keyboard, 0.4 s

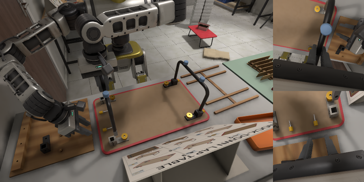R -202 518 300, 40 91 14, 33 0 -95, 34. L -124 372 379, 0 100 0, -95 0 -32, 13. Base. Camera 591, -1 72 69, 100 2 0

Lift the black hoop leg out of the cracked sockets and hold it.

L> d87 w29 x13
